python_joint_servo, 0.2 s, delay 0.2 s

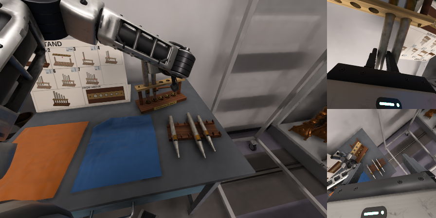R joints 143 25 -86 79 -75 105 -124, 428 -111 1279, 57 0 -82, 0 -100 0, 110. L joints 122 18 -127 99 52 -98 -59, 575 216 1030, 68 68 -28, -71 71 0, 26. Torso joints 311. Base. Camera 121 26 1194, 73 23 -64, 30 -95 0
right.servo_j([2.500, 0.439, -1.493, 1.372, -1.314, 1.833, -2.165])
right.gripper.move(0.110)
left.servo_j([2.133, 0.321, -2.213, 1.725, 0.912, -1.715, -1.038])
left.gripper.move(0.026)
torso.move(0.311)
base.move(0.000, 0.000, 0.000)

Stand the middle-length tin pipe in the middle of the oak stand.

left.servo_j([2.162, 0.281, -2.122, 1.791, 1.016, -1.804, -1.024])
left.gripper.move(0.030)
